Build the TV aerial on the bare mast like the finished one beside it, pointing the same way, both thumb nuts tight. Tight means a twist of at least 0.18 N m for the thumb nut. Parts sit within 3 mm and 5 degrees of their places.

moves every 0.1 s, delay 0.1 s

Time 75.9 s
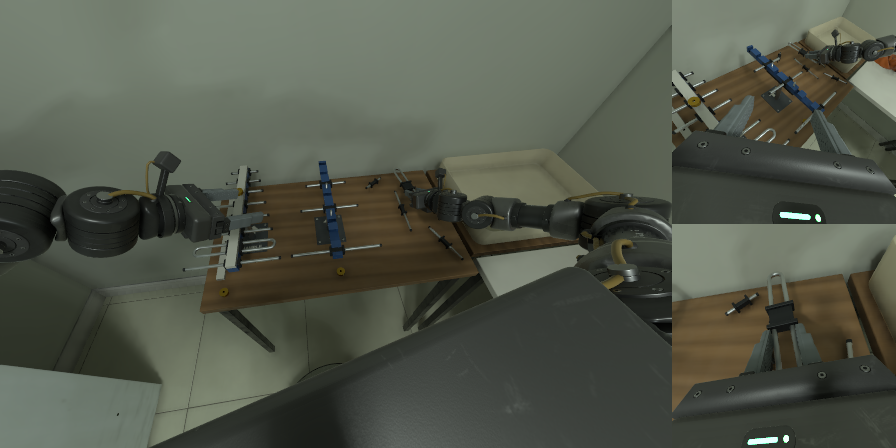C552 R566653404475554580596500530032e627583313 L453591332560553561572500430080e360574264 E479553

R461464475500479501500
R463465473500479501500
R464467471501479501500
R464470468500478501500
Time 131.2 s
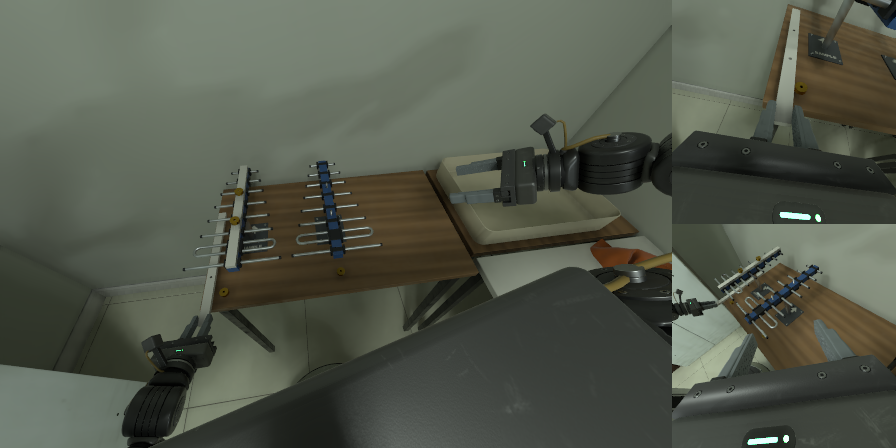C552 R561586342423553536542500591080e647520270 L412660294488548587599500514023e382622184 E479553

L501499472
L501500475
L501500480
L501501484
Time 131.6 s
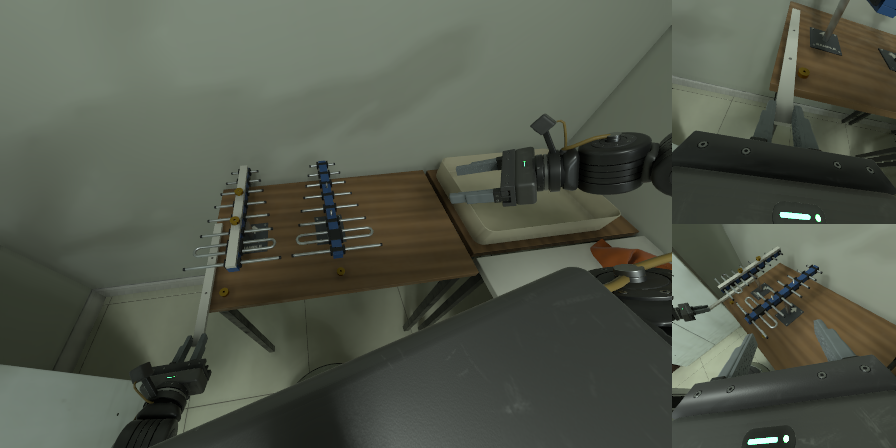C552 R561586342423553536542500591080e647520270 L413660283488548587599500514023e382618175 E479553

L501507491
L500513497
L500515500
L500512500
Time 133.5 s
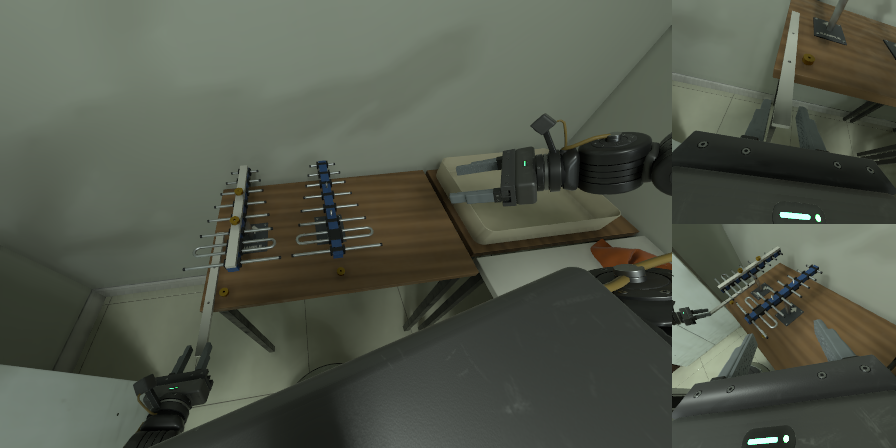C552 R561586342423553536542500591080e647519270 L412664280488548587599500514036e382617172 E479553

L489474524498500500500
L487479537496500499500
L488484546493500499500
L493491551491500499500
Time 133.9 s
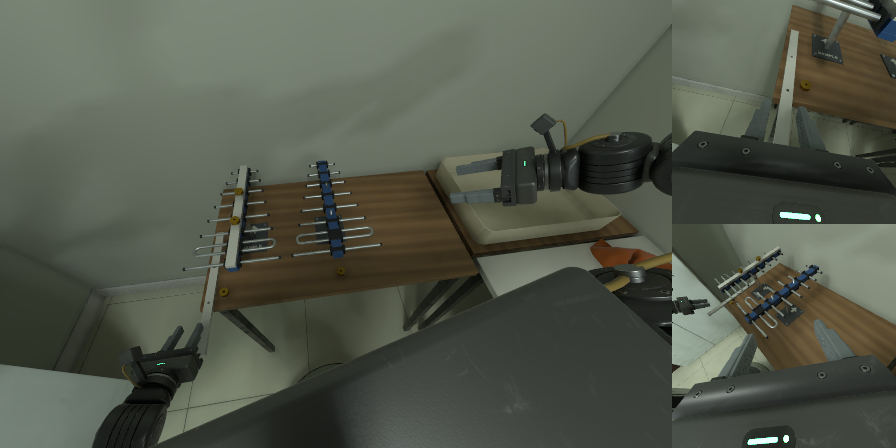C552 R561586342423553536542499591080e647519270 L408654291488552585599500514036e377616180 E479553

L498499552490500499500
L500507549493500499500
L499512543496500499500
L499516532
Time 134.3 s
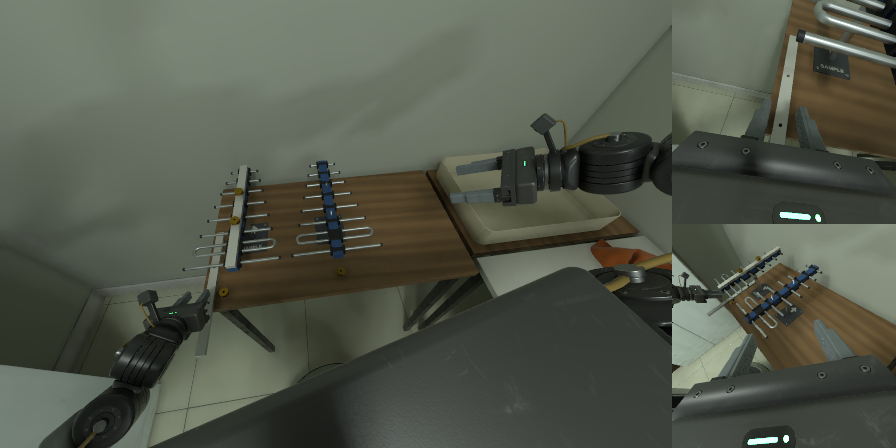C552 R561586342423553536542500591080e647519270 L407654311488561578599501515036e371618202 E479553

L499515521
L500510510
L500504503
hold
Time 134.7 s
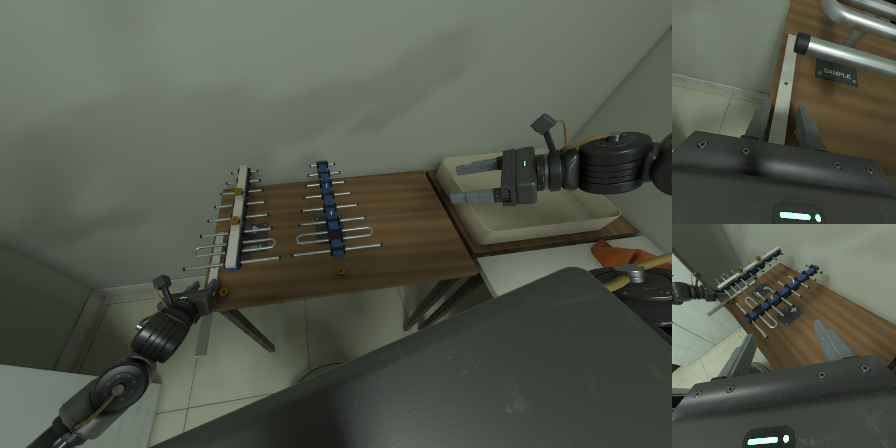C552 R561586342423553536542500591080e647519270 L407659319488562578599500515036e371620211 E479553

hold
hold
L499507504
L499513508
L499517510
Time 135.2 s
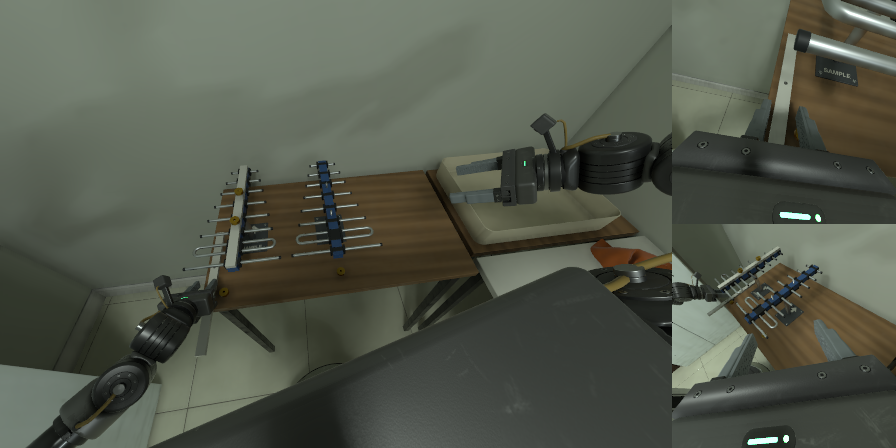C552 R561586342423553536542500591080e647519270 L407660320489562578599500514036e372620212 E479553

L499515509
L499511506
L499507504
L499504502
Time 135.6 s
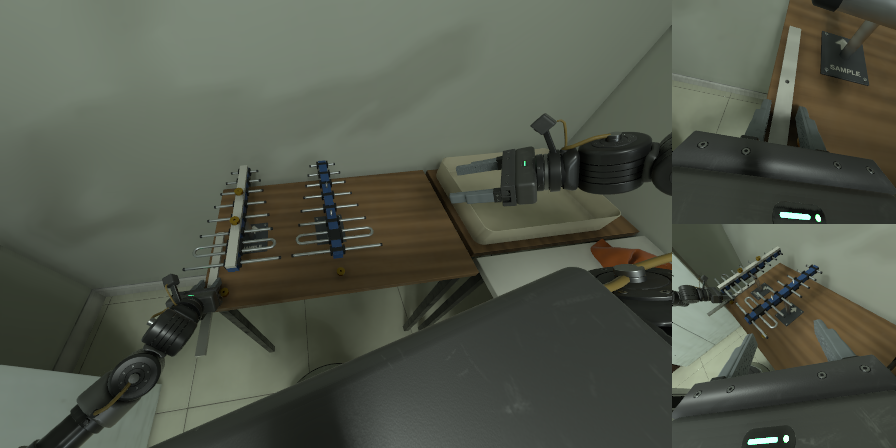C552 R561586342423553536542500591080e647519270 L406666323489562578599500514036e374622214 E479553

hold
hold
L500500500500499500464
hold
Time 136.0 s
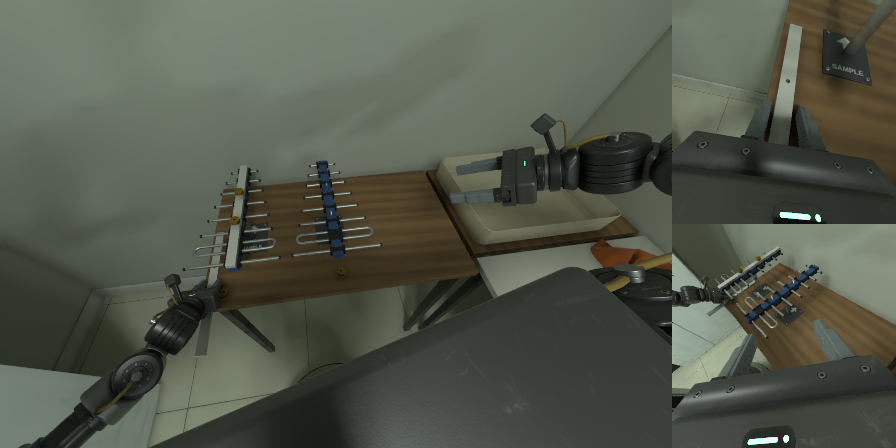C552 R561586342423553536542500591080e647519270 L406667324489562578599500515036e374622214 E479553

L500500500500500500500
hold
hold
hold
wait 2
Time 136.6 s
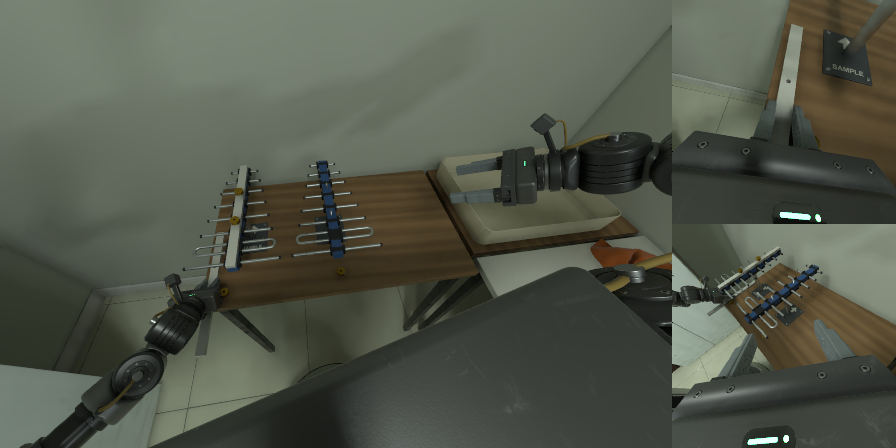C552 R561586342423553536542500591080e647519270 L406667324488562578599500515023e375622214 E479553

L492488494
L484475488501500500500
L479463480503500501500
L478457474505500501500
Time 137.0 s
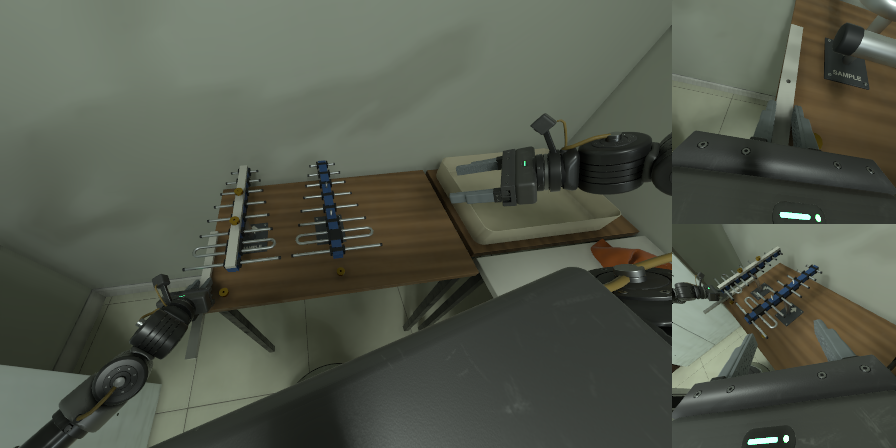C552 R561586342423553536542500591080e647519270 L402661321488561578599500515023e371619212 E479553

L481451472506500501500
L485448477507500501500
L494445489507500501500
L503444501506500501500
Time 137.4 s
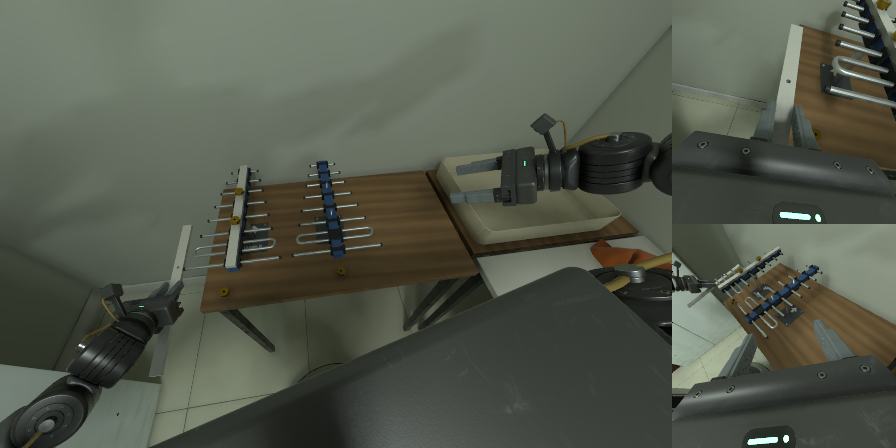C552 R561586342423553536542499591080e647519270 L395641311487554583599500515023e360606201 E479553

L518449512505500501500
L531458519
L543468523
L549476524500501500500e550556548
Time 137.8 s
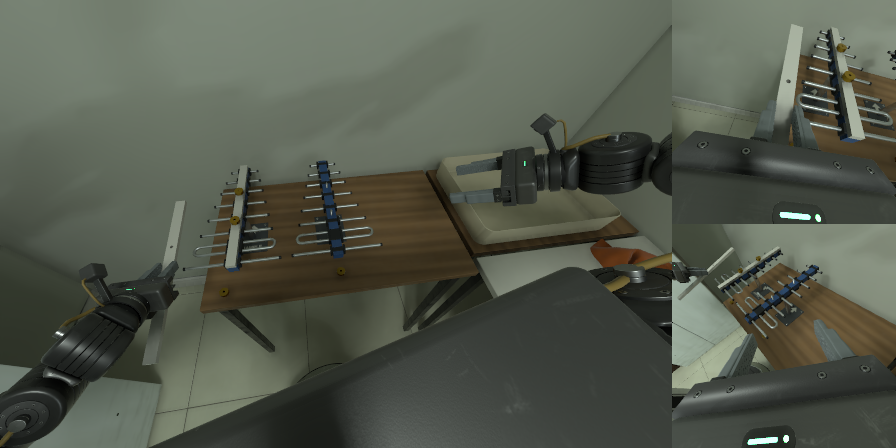C552 R561586342423553536542499591080e647519270 L403621315487549586599501515023e359605208 E479553

L553485524499501499500e574566546
L552489524498500499500e578554549
L551492524e565531556
L552494526498500500500e549511560
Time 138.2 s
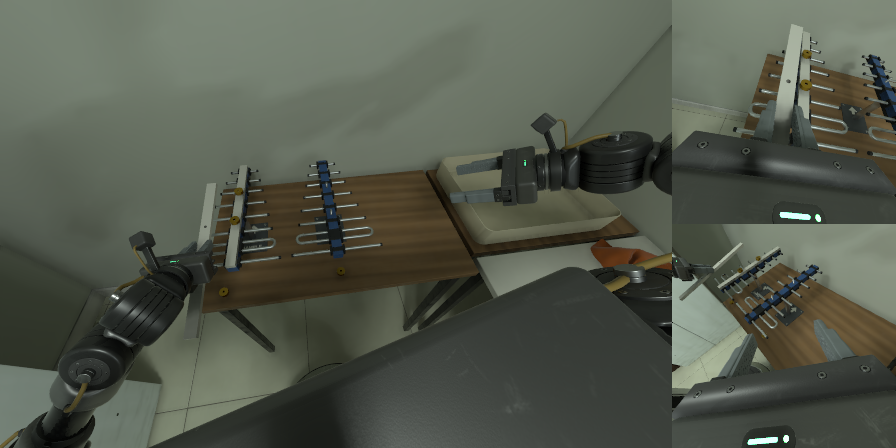C552 R561586342423553536542499591080e647519270 L424615325487551585599500515023e384628228 E479553

L553497528497501500500e540499560
L553499528496501500500
L551500529497501499500
L551501530497501499500
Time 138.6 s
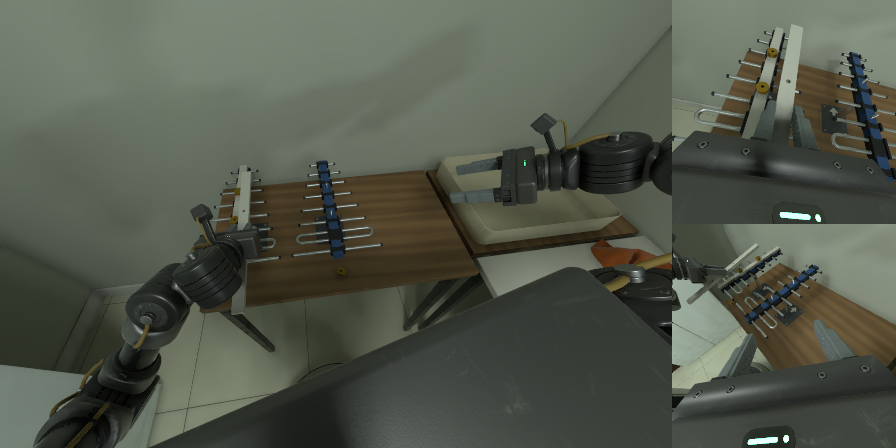C552 R561586342423553536542500591080e647519270 L445614336487554583599500515023e402629252 E479553

L549502532497500499500
L548502534497500500500
L546503535498501500500
L546505536498501499500
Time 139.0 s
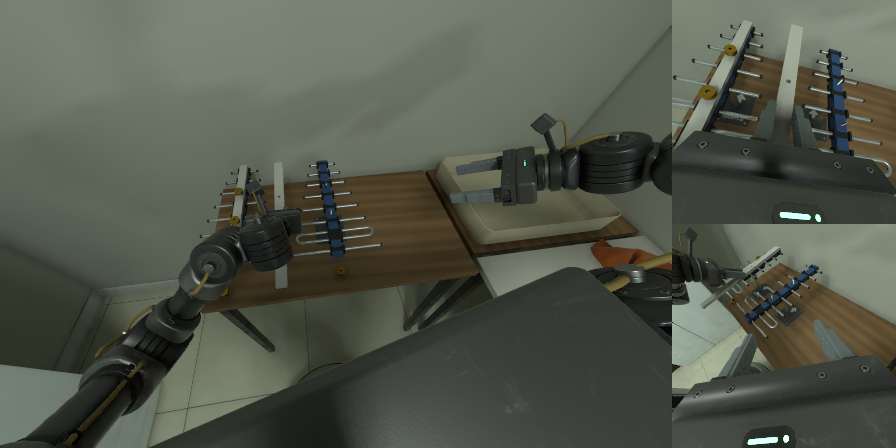C552 R561586342423553536542500591080e647519270 L465615350487557581599501515023e414621271 E479553

L544506537497501499500
L543508538
L540510537498501499500
L536512534498500499500
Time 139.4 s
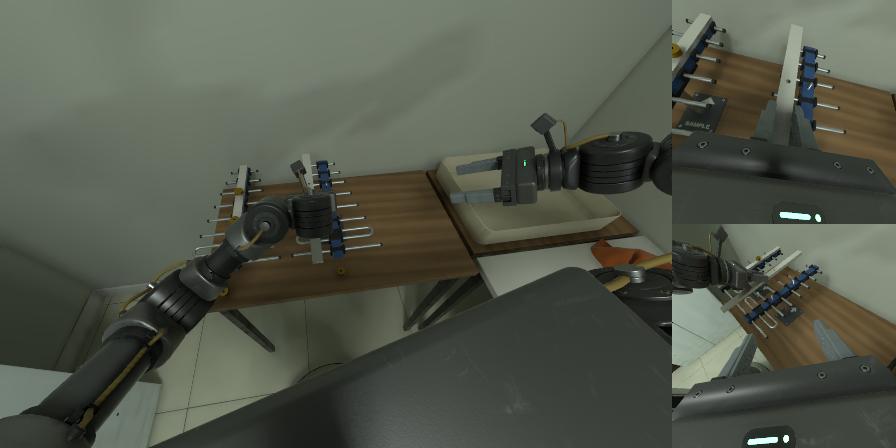C552 R561586342423553536542500591080e647519270 L483618365488560579599501514023e425608286 E479553

L526515527
L516515519499501499500
L506510510
L501504503
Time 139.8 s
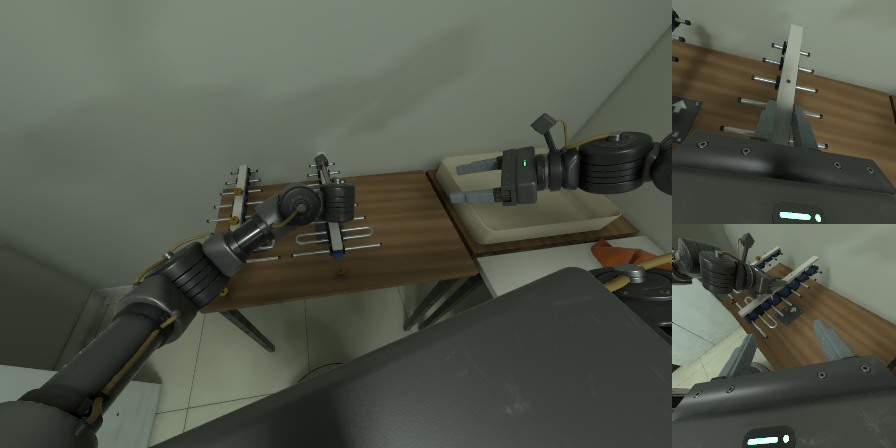C552 R561586342423553536542500591080e646519270 L493623375488561578599501514023e434597294 E479553

hold
hold
hold
hold
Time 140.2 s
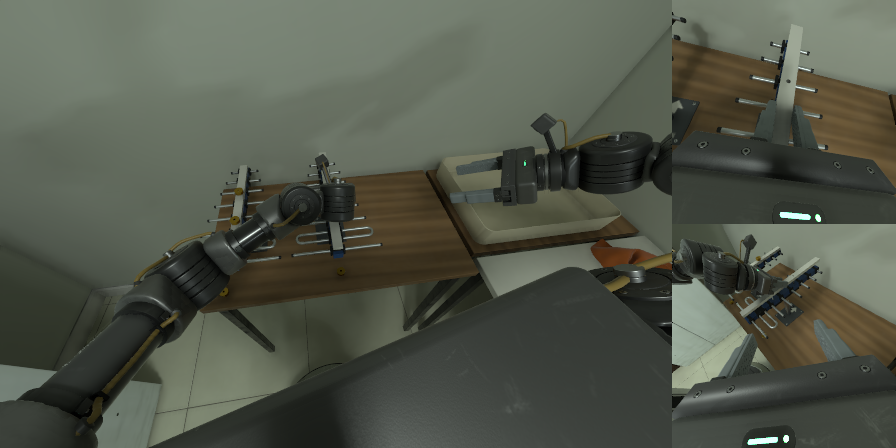C552 R561586342423553536542500591080e647519270 L493624376489562578599500514023e434597295 E479553

L499501500500499500500
L499502500
L500504500
L500505500
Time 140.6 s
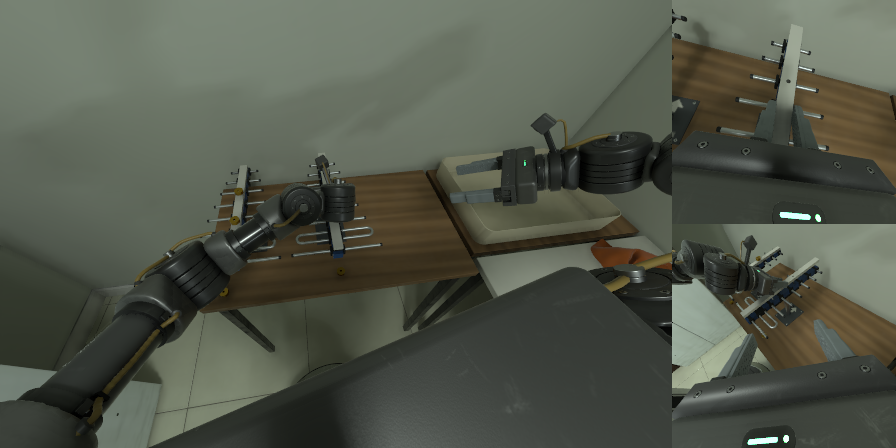C552 R561586342423553536542500591080e647519270 L493624376488562578599500515023e434597295 E479553

L500505499
L500500500
hold
hold
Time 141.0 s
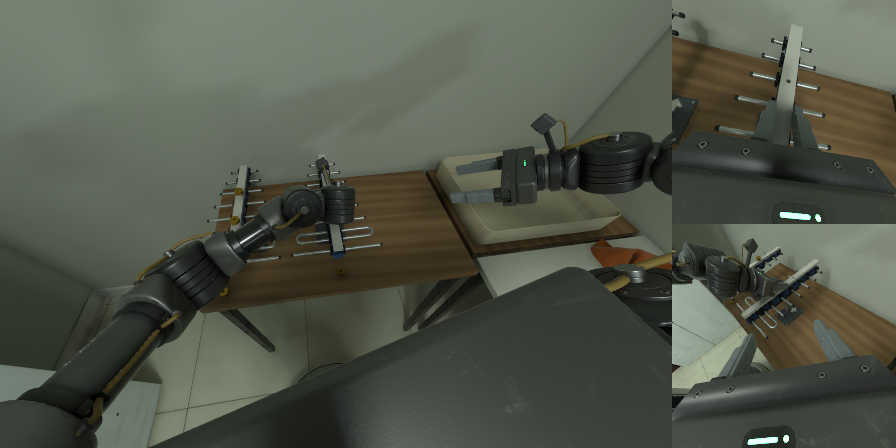C552 R561586342423553536542500591080e647519270 L493625376488562578599500515023e434597295 E479553

hold
hold
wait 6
L500498500
hold
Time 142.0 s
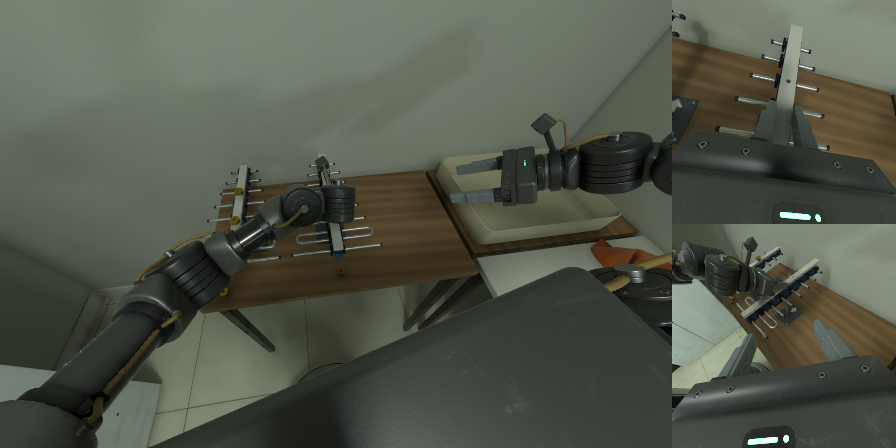C552 R561586342423553536542500591080e647519270 L493625376488562578599500515023e434597295 E479553

L500498500
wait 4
L499500499
L499501499
L499503499
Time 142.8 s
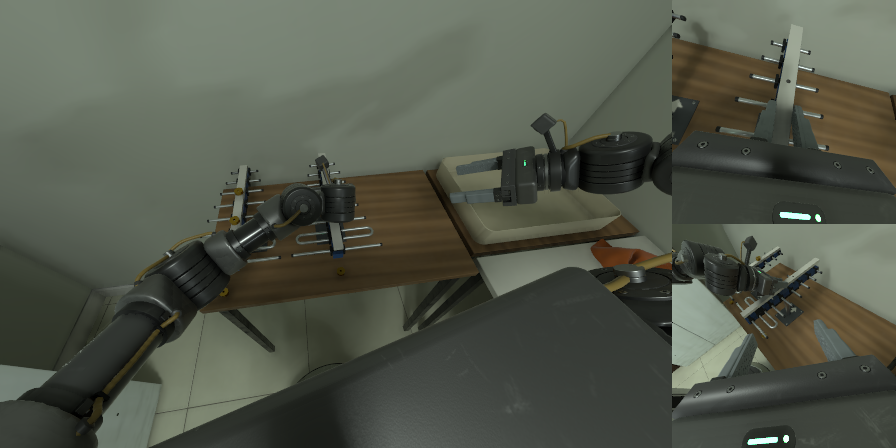C552 R561586342423553536542500591080e646519270 L493624376488562578599500515023e434597295 E479553

L500505500
L500506500
L500506500
L499506500
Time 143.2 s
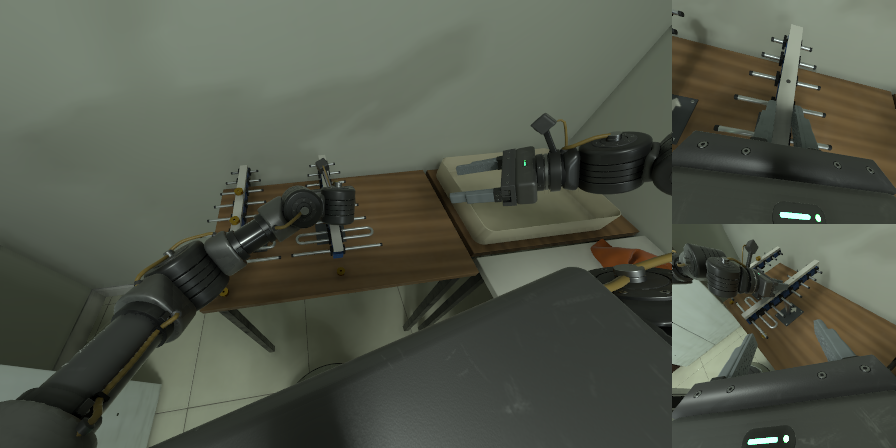C552 R561586342423553536542500591080e647519270 L493627375488562578599500515023e434597295 E479553

L499506500
L499506500
L500505500
hold
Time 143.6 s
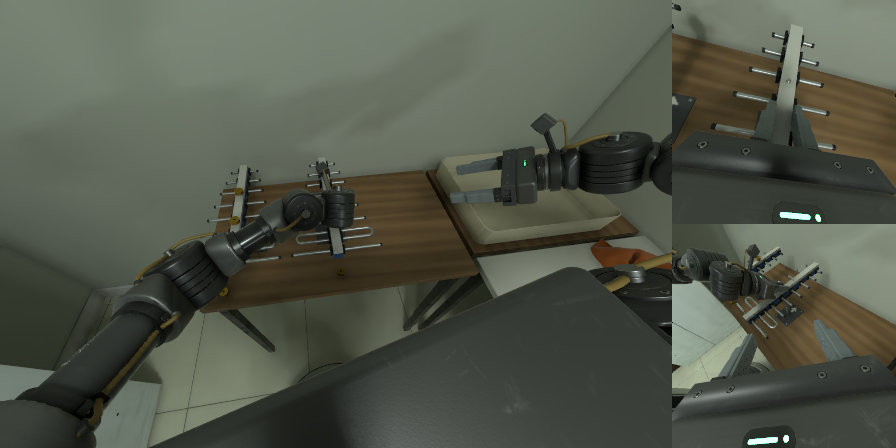C552 R561586342423553536542500591080e647519270 L493629376488562578599500515023e433597295 E479553

hold
hold
L499500500500500500513
hold
hold
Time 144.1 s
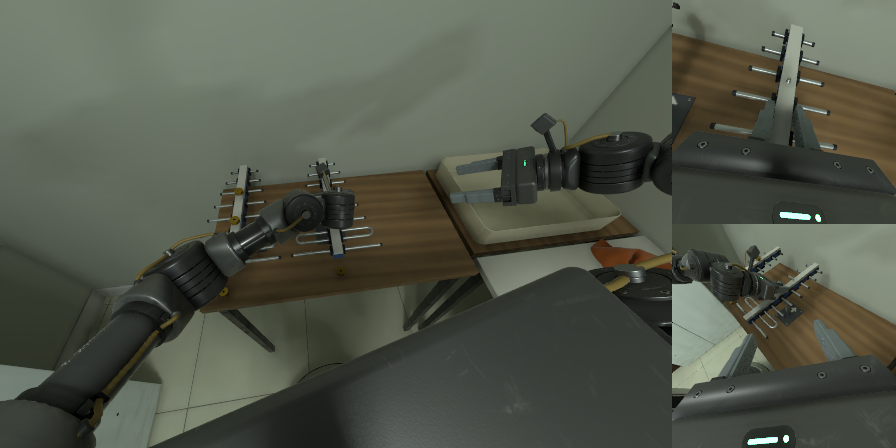C552 R561586342423553536542500591080e647519270 L493629376488562578599500515034e433597295 E479553

hold
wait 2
R499514497500500501500 L498487496500503500500
R497529494501500502462 L493474491501506500540
R493542491502500503500 L480471485504511500540
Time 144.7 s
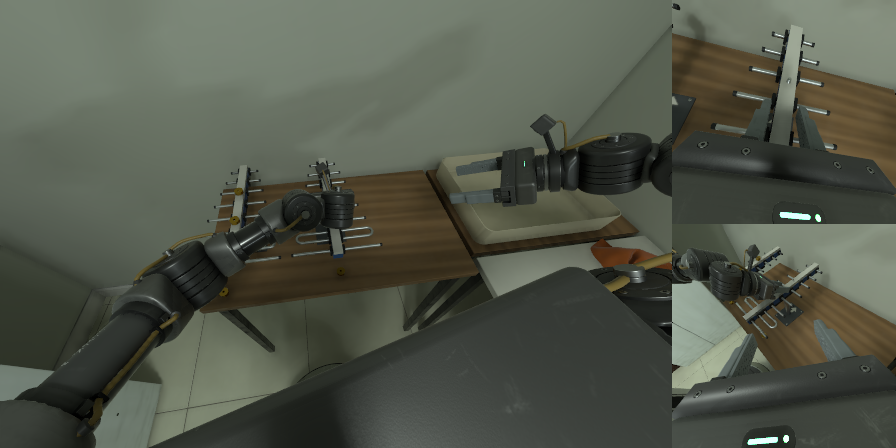C552 R561588342423552536542500591080e647520271 L493628375489562578599500513036e433597295 E479553

R489547490502500504500 L469476479506514500540
R484550489502500504500 L461481475508517500532
R479548489501500503500 L461484473508518499500
R475547490501502502500 L464483469508519499500
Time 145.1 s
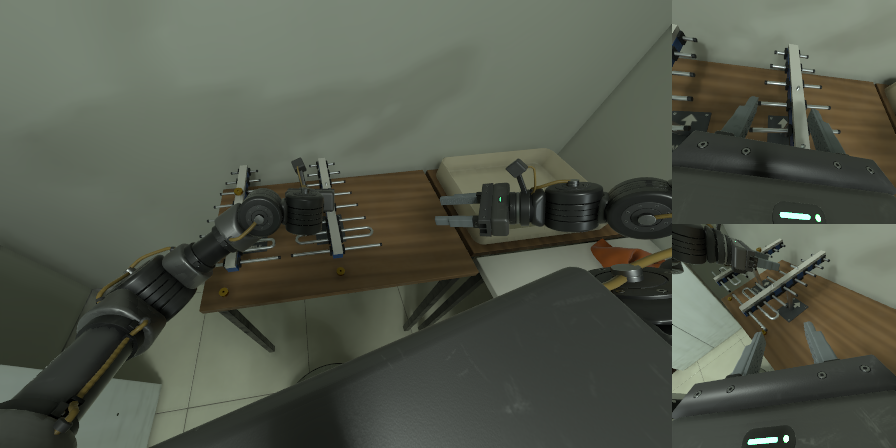C552 R556606338420547537542499591047e648532279 L482617367504555583600500495077e414602289 E479553

R472545491500504501500 L469480466506520499500e437496470
R470545492500507499500 L473476463504521499500e445492471
R468543493499509498500 L476474460502521499500e448482476
R466542493498510497500 L477471458500521500500
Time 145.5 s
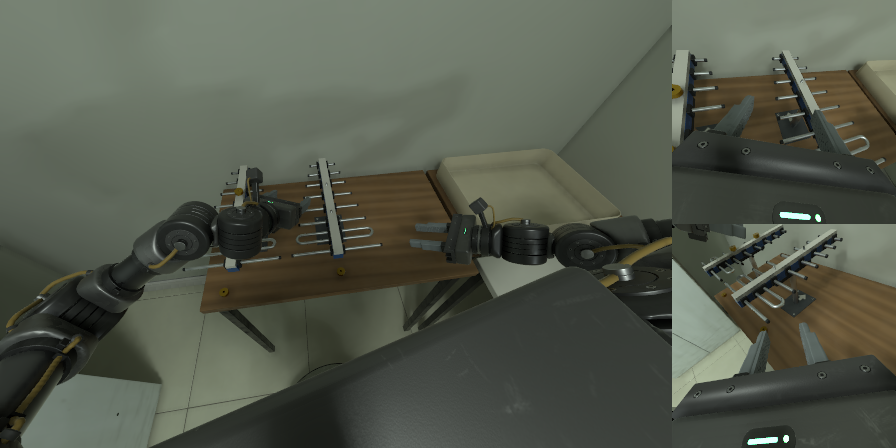C552 R546625335421545541546500589042e646552292 L469610354528548583595500468080e389600278 E479553

R465540494498511496500 L477470459498520501500
R463538494497512496500 L477470463496520502500
R460534494497512496500 L478473469495518502500
R457528494497513495500 L481479479496515502500
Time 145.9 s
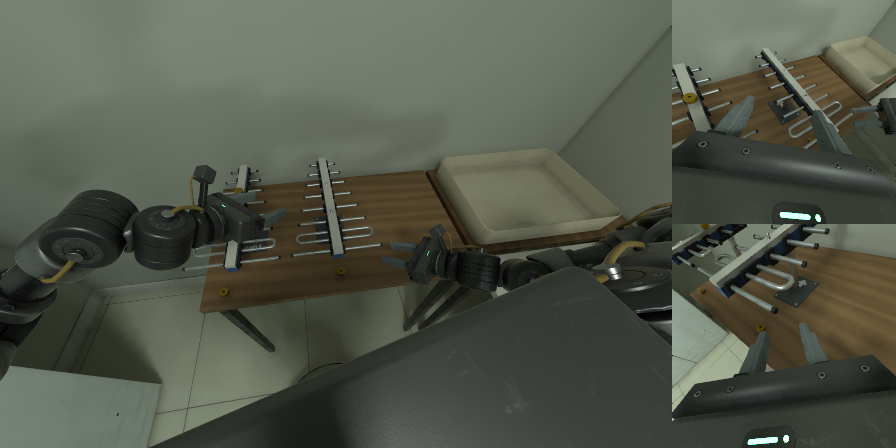C552 R531642332430550551559500581042e636578302 L460597338549549572583500444080e369585271 E479553

R455524494496514495500 L486485487497511502500
R457522495495514495500 L492492494498506501500
R461521496496512496500e441568482
R471519498498509498500e453547484
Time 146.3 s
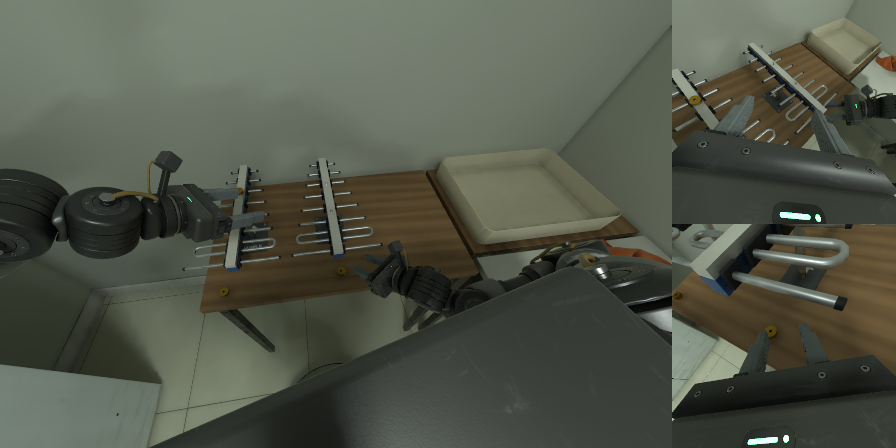C552 R514652330444557560573500569042e616610301 L454591332558553562573500431080e361576266 E479553

R481516500499506499500e468528488
R491509501e485514493
R497503501
hold
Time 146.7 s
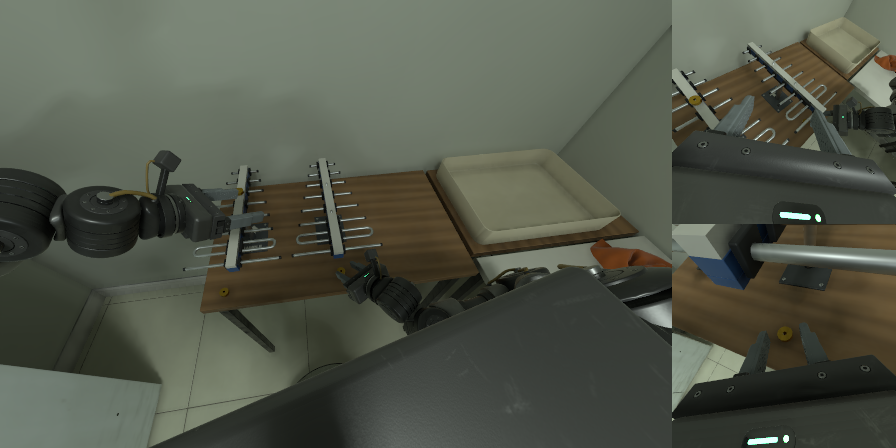C552 R505659329450560563579500562042e602624296 L454591332559553561573500431080e361576266 E479553

hold
hold
R497507503
R494514505
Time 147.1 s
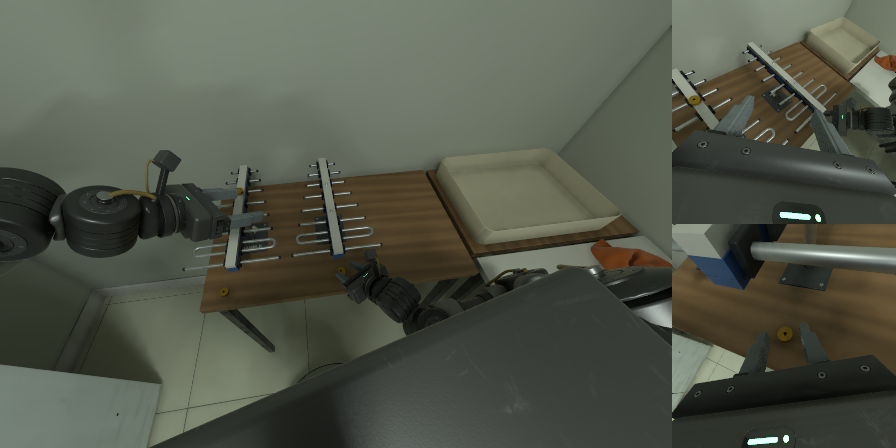C552 R505659329450560563579500562042e602624296 L454591332559553561573500431080e361576266 E479553

R493517507
R494515507
R496511506
R497507503
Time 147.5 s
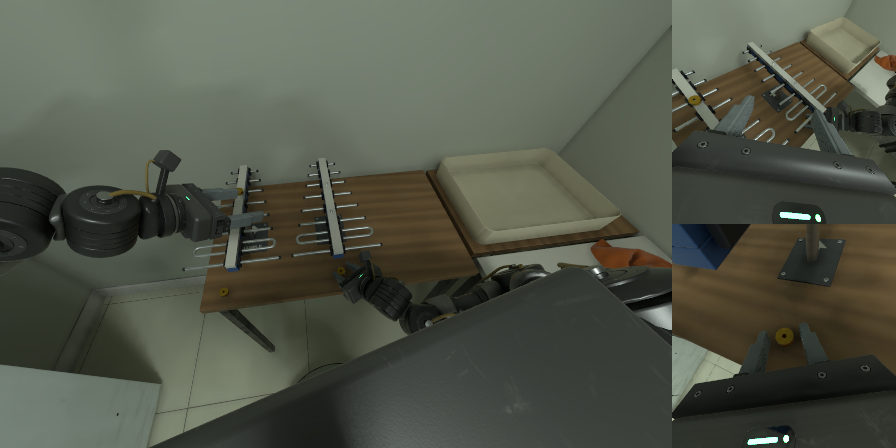C552 R502666332451560563579500562042e600624298 L454591332558553561573500431080e361576266 E479553

R498503501
hold
hold
R501500500500500500460
R501500500500500500460
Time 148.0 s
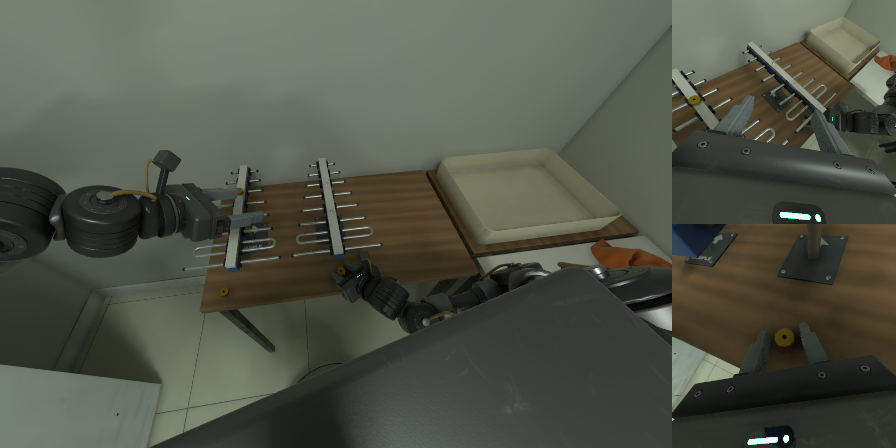C552 R501667333451560563579500562042e600624299 L454591332559553561573500431080e361576266 E479553

R500500500500500500460
R500500500500500500461
hold
hold
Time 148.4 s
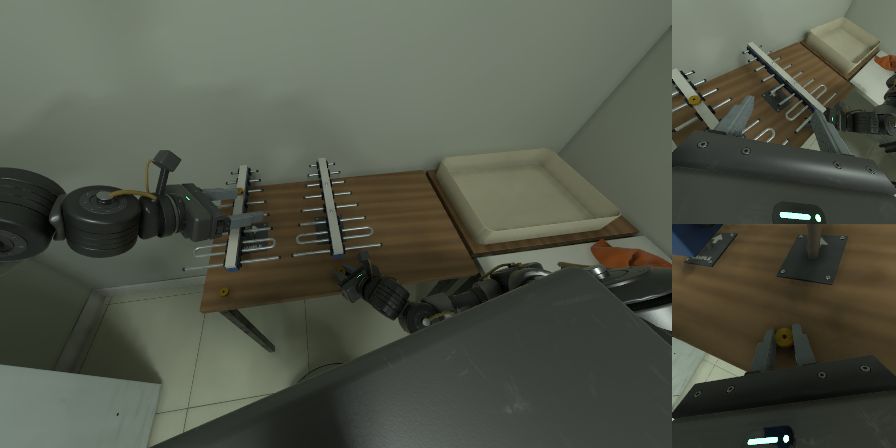C552 R502667333451560563579500562023e600623299 L454591332559553561573500431080e361576266 E479553

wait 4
R508489495
R519479490500499500500
R534474490501496501500
R545475495502494501500e552455508
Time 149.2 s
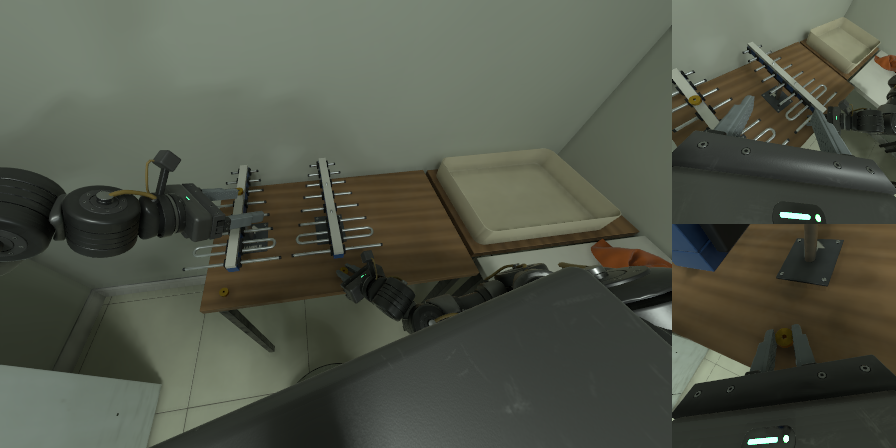C552 R505663331450560562578500562023e604622298 L454591332559553561573500431080e362576265 E479553

R550476500502492502500
R551476505502491502500
R548474508502490503500
R544470510502488503500
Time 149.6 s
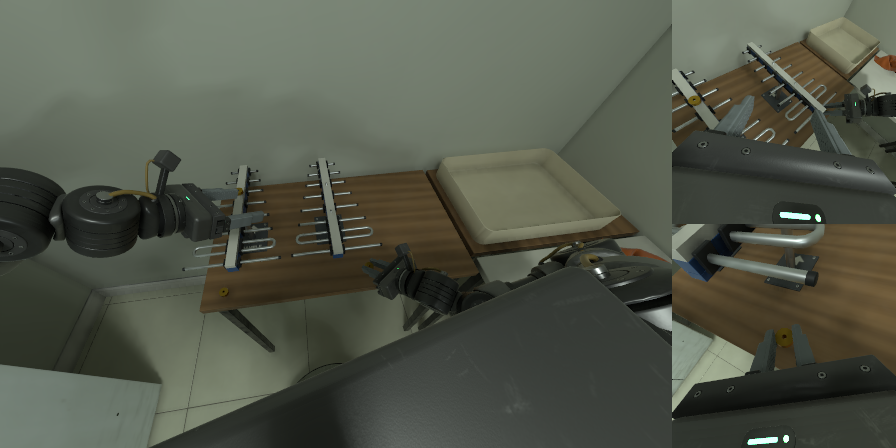C552 R524653330443557559572499570023e625600301 L454591332559553561573500431080e361576265 E479553

R534463512502485503500
R523457514502483503500
R504454516501481502500
R486455517500481501500
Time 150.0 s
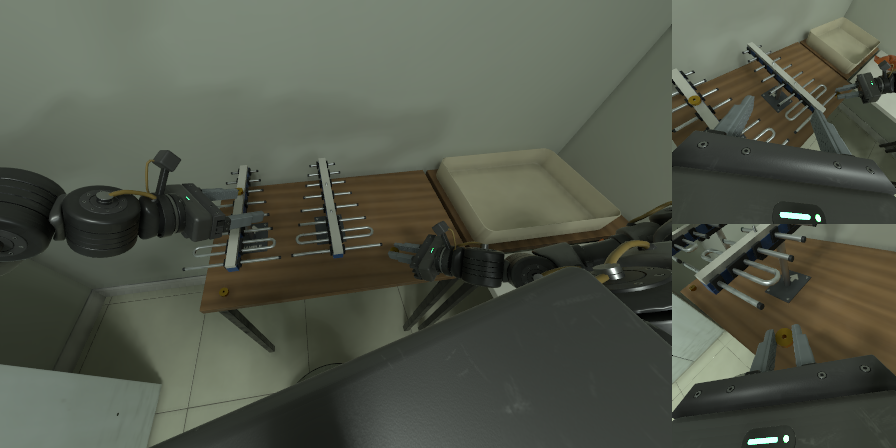C552 R538638335430553549557500582023e640568300 L454591332559553561573500431080e361576266 E479553

R469463518499485499500
R458472519499490497500
R451480521499495496500
R449486524499498496500
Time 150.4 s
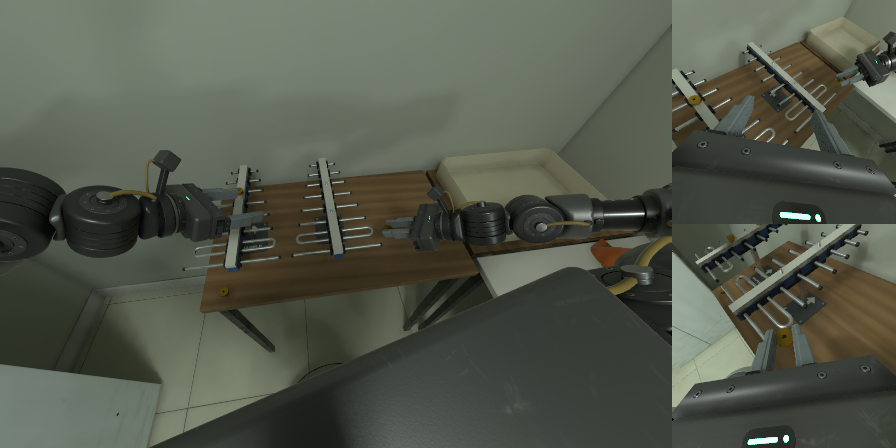C552 R528623342422554532539500592023e639563304 L454591332558553561573500431080e361576266 E479553

R449490525499500496500e456519550
R450493525499500497500 L500500500
R452498525499500497500
R458504523
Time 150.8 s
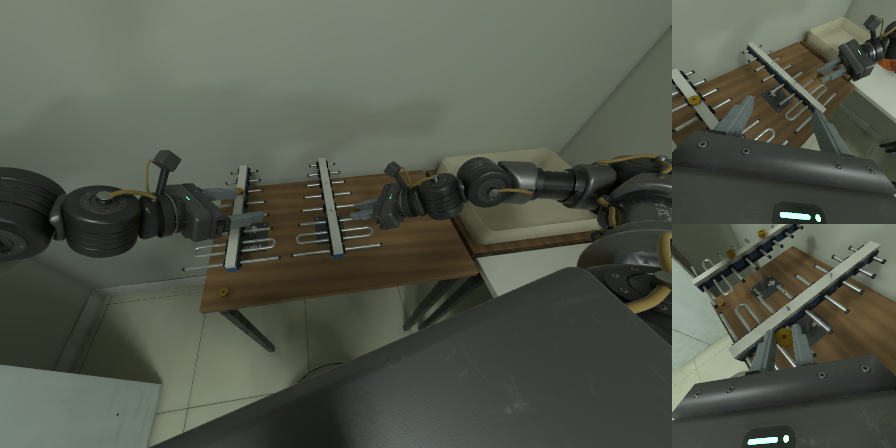C552 R508619352424558530537500593023e623571323 L454591332558553561573500431080e361576266 E479553

R470511517500500498500
R481515511500500499500
R492510505
hold
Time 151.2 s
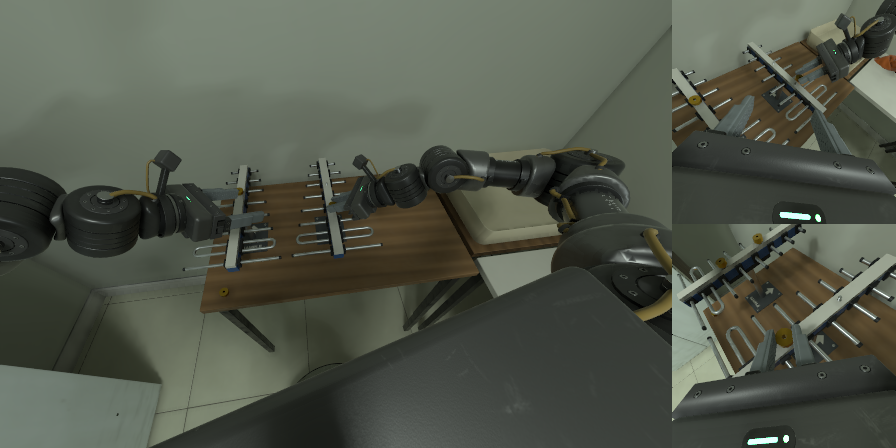C552 R495623359426560529537500593023e609576333 L454591332558553561573500431080e362576266 E479553

hold
hold
hold
hold
R500501500
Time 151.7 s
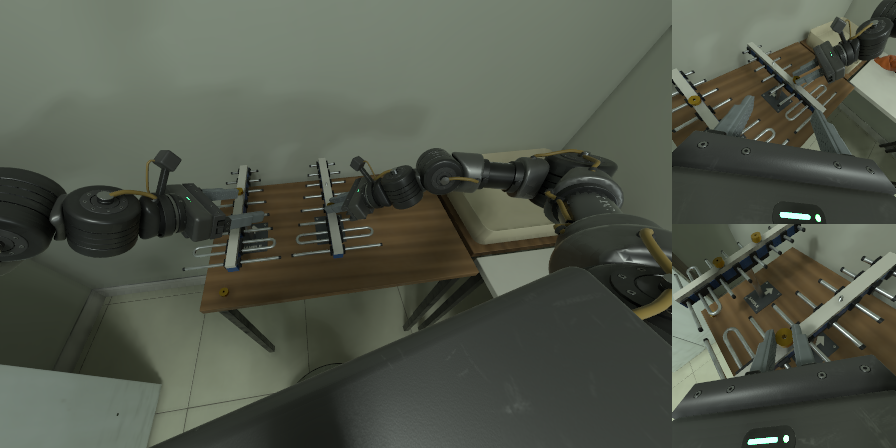C552 R494624360426560530537500593023e608577333 L454591332559553561573500431080e361576266 E479553

R500502500
R500504500
R500505500
R500505500
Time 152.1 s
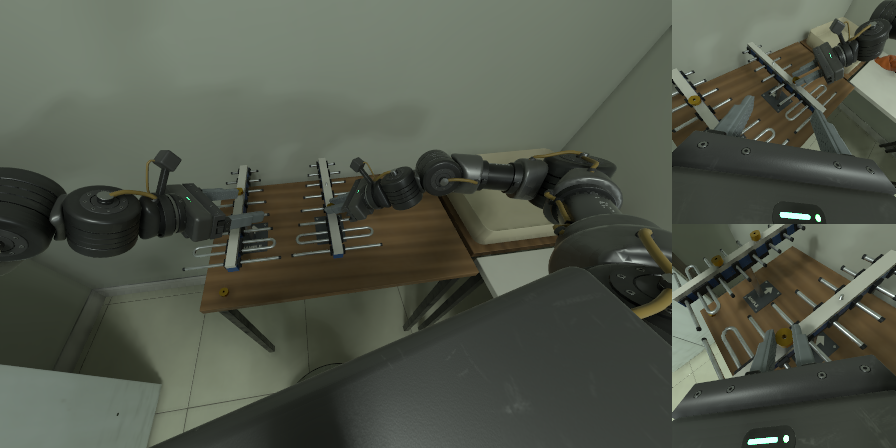C552 R494625360426560530537500593023e608577333 L454591332558553561573500431080e361576266 E479553

R500505500
hold
hold
R500501501500500500517
hold
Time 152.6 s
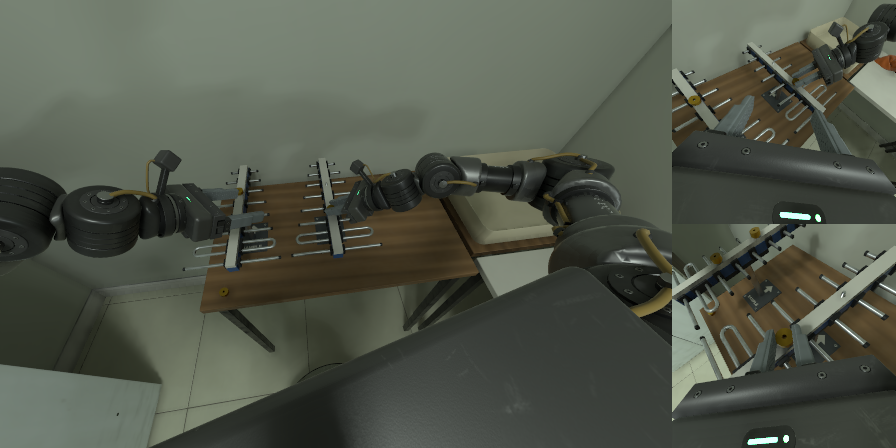C552 R494626360426560529537500593023e608578333 L454591332558553561573500431080e361576266 E479553

hold
hold
hold
hold
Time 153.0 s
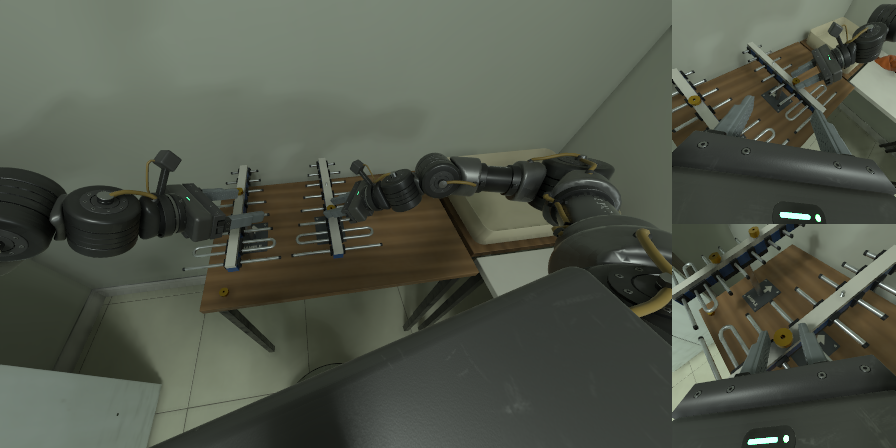C552 R494626360426560529537500593040e608578332 L454591332559553561573500431080e361576266 E479553

hold
hold
hold
R499496499499498497500
R499493499498496494500
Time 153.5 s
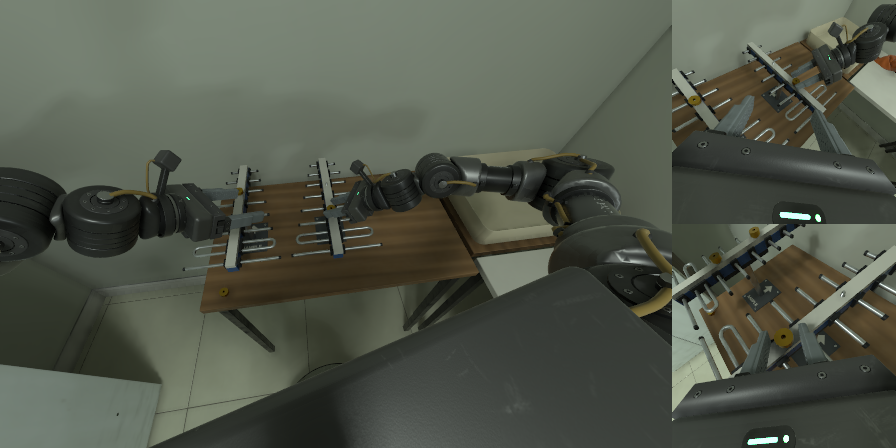C552 R494626360426560529537500593040e608578333 L454591332559553561573500431080e361576266 E479553

R499493499496493490500
R500498498495491486500
R500499498495489484500
R501500498496489483500
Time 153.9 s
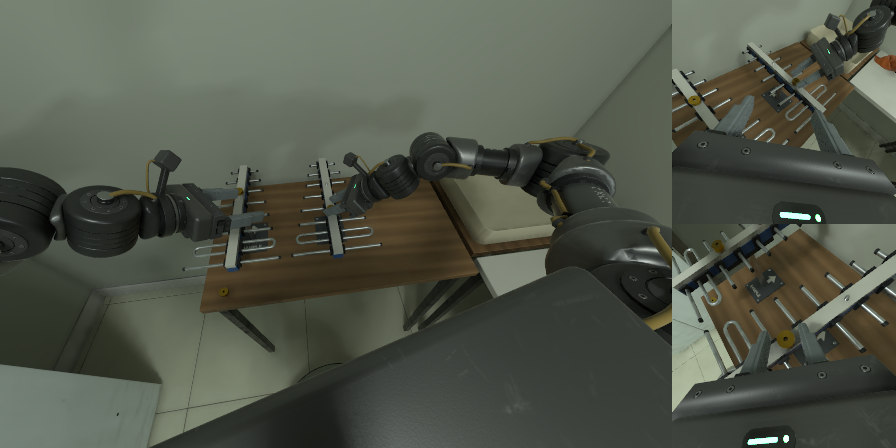C552 R493624359432570520528500596040e603572338 L454591332558553561573500431080e361576266 E479553

R502499498497489483500
R503500498498489483500
R503500498498489483500
R502500499498489483500
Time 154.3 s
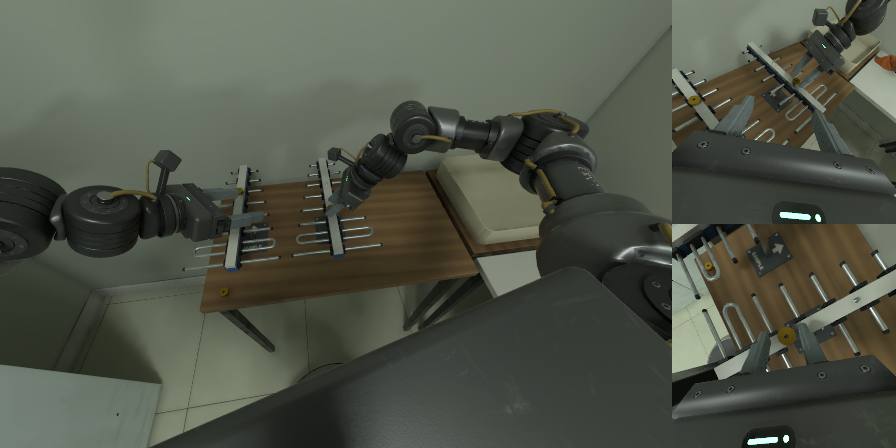C552 R494624359448585507513500599040e591563345 L454591332558553561573500431080e361576266 E479553

R502500499499489482500e461474513
R502500499500489482500e462466510
R502501500501489483500e461462509
R502501501502489483500e459462506
